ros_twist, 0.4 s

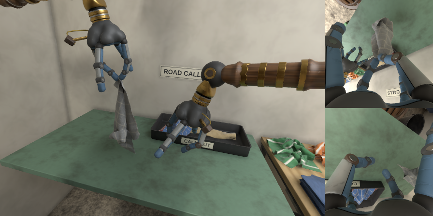R 481 -137 140, -6 31 -95, 35 89 27, 35, tips 0 -28 179, 144 0 159, 0 27 179, -146 0 157. L 490 107 370, 14 -22 -97, -3 97 -22, 0, tips 0 9 177, 116 0 177, 1 -11 176, -115 0 177. Base. Camera -42 -196 485, 90 22 -36, 26 -96 6

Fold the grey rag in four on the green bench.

right_twist: {linear: {x: 0.014, y: 0.023, z: 0.046}, angular: {x: 0.45, y: 0.16, z: -0.51}}
right_gripper: {position: 0.036}
right_thumb: {thumb_x: 0.000, thumb_y: 0.000, thumb_z: 0.000}
right_index: {index_x: 0.000, index_y: 0.000, index_z: 0.000}
right_middle: {middle_x: 0.000, middle_y: 0.000, middle_z: 0.000}
right_ring: {ring_x: 0.000, ring_y: 0.000, ring_z: 0.000}
left_twist: {linear: {x: 0.012, y: 0.001, z: 0.045}, angular: {x: -0.05, y: -0.05, z: 0.00}}
left_gripper: {position: 0.000}
left_thumb: {thumb_x: 0.000, thumb_y: 0.000, thumb_z: 0.000}
left_index: {index_x: 0.000, index_y: 0.000, index_z: 0.000}
left_middle: {middle_x: 0.000, middle_y: 0.000, middle_z: 0.000}
left_ring: {ring_x: 0.000, ring_y: 0.000, ring_z: 0.000}
cmd_vel: {linear: {x: 0.000, y: 0.000}, angular: {z: 0.000}}
